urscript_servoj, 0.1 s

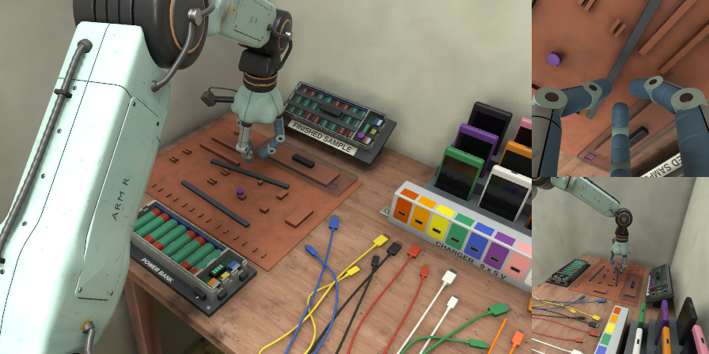R joints 28 34 74 10 61 4, 520 -258 56, 4 4 -100, 81 -58 1, 20, tips 0 -18 147, 16 9 146, -15 9 147. Torso joints 150. Camera -254 -161 608, 78 -12 -62, -13 -99 4
servoj([0.4819, 0.5870, 1.2995, 0.1683, 1.0657, 0.0651])
rq_move(220)
set_thumb([0.000, -0.018, 0.147])
set_index([0.016, 0.009, 0.146])
set_middle([-0.015, 0.009, 0.147])
set_torso([0.150])

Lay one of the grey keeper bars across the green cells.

servoj([0.4583, 0.5974, 1.2681, 0.1015, 1.0974, 0.1918])
rq_move(219)
set_thumb([0.000, -0.019, 0.147])
set_index([0.015, 0.009, 0.146])
